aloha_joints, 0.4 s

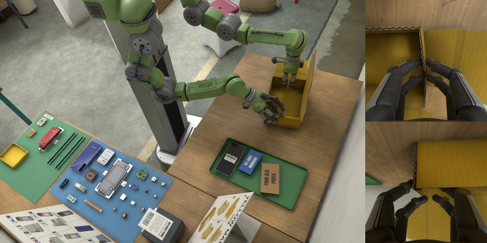R joints -14 -26 40 88 6 -62 -59, 576 -111 70, 77 4 -63, -5 100 1, 32, tips 18 -30 149, 18 18 145, -18 21 147, -18 -4 143. L joints -9 11 50 38 42 -121 -39, 583 118 45, 1 0 -100, 0 100 0, 0, tips 19 4 146, 18 -10 146, -18 -7 143, -18 7 142. Torso joints 765. Base. Camera 636 -896 1128, -35 48 -80, 91 37 -17
[-0.159, 0.196, 0.870, 0.659, 0.727, -2.120, -0.682, 0.00, 0.019, 0.004, 0.146, 0.018, -0.010, 0.146, -0.018, -0.007, 0.143, -0.018, 0.007, 0.142, -0.246, -0.451, 0.705, 1.544, 0.109, -1.086, -1.038, 0.25, 0.018, -0.030, 0.149, 0.018, 0.018, 0.145, -0.018, 0.021, 0.147, -0.018, -0.004, 0.143, 0.765, 0.000, 0.000, 0.000]

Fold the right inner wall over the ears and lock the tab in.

[-0.159, 0.197, 0.867, 0.659, 0.725, -2.118, -0.684, 0.00, 0.018, -0.004, 0.142, 0.018, -0.001, 0.142, -0.018, 0.002, 0.138, -0.018, -0.002, 0.138, -0.230, -0.427, 0.758, 1.521, 0.192, -1.228, -1.031, 0.30, 0.018, -0.028, 0.146, 0.018, 0.028, 0.146, -0.018, 0.028, 0.147, -0.018, -0.028, 0.146, 0.765, 0.000, 0.000, 0.000]
